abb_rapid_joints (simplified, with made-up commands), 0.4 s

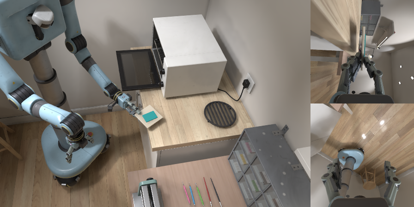R joints 28 0 79 0 -112 0, 499 -241 989, -10 0 -100, 0 -100 0, 104. L joints 5 -8 53 -16 30 96, 554 130 902, 99 -16 -4, 4 -1 100, 6. Torso joints 641. Camera 1052 -550 2026, -32 54 -77, 83 55 4
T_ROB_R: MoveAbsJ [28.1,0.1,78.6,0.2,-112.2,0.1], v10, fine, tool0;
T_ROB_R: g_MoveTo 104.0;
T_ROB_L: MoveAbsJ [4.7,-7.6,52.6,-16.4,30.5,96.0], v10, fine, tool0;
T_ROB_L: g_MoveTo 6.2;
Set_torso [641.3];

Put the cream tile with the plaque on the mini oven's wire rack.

T_ROB_R: MoveAbsJ [28.1,0.0,78.8,0.2,-112.2,0.1], v10, fine, tool0;
T_ROB_L: MoveAbsJ [-1.2,-7.5,64.4,-22.7,25.5,102.1], v150, fine, tool0;
T_ROB_L: g_MoveTo 0.3;
